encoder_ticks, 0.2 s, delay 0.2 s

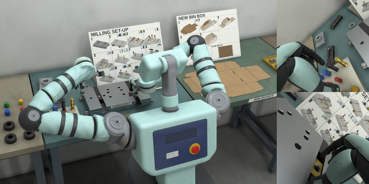R joints 136 39 -109 124 -155 91 -82, 518 -3 55, 28 0 -96, 96 0 28, 30, tips 13 10 104, 13 68 105, 5 36 62. L joints 131 110 -77 139 127 -107 105, 420 296 202, 0 0 -100, -97 -23 0, 30, tips 13 -10 105, 12 -69 106, 5 -36 62. Torso joints 115. Base. Camera -820 530 1135, 74 -31 -60, -36 -93 4
3593,2495,811,3455,284,3085,1120,30,13,10,104,13,68,105,5,36,62,3542,3300,1175,3630,3492,827,3245,30,13,-10,105,12,-69,106,5,-36,62,115,0,0,2048

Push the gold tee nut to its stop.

3585,2494,797,3419,265,3065,1111,30,13,10,104,13,68,105,5,37,62,3542,3300,1175,3629,3492,826,3245,30,13,-10,105,13,-69,106,5,-36,62,115,0,0,2048
